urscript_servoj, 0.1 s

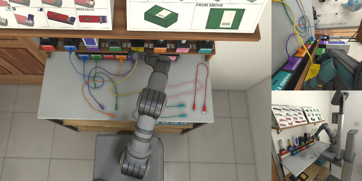R joints 15 41 -1 96 -95 -52 2, 599 3 138, 67 6 -74, 6 99 14, 50, tips 13 -3 104, 13 82 105, 5 37 62. Torso joints 578. Base. Camera 86 -4 1145, 29 1 -96, 2 -100 0
servoj([0.2534, 0.7079, -0.0220, 1.6821, -1.6572, -0.9015, 0.0429])
rq_move(97)
set_thumb([0.013, -0.003, 0.104])
set_index([0.013, 0.082, 0.105])
set_middle([0.005, 0.037, 0.062])
set_torso([0.578])
set_base([0.000, 0.000, 0.0000])

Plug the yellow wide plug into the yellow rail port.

servoj([0.2889, 0.5289, -0.0125, 1.9240, -1.5154, -0.8557, -0.0474])
set_middle([0.006, 0.037, 0.061])
set_base([0.000, 0.000, 0.0001])
